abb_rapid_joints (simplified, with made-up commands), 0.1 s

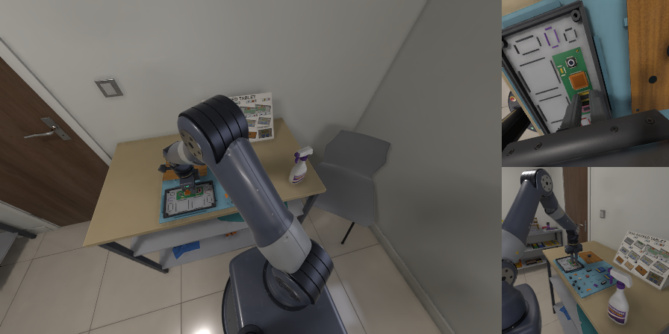R joints -34 47 81 0 52 -55, 468 275 30, 1 0 -100, 100 -1 1, 15. Torso joints 430. Base. Camera 12 134 677, 61 -16 -77, -25 -97 0
MoveAbsJ [-34.0,46.7,81.3,-0.2,51.6,-55.3], v10, fine, tool0;
g_MoveTo 15.4;
Set_torso [430.1];
Set_base [0.0,0.0,0.0];

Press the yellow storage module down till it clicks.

MoveAbsJ [-34.0,48.7,81.8,-0.2,49.6,-55.3], v150, fine, tool0;
Set_torso [428.1];
Set_base [0.0,-0.1,0.0];
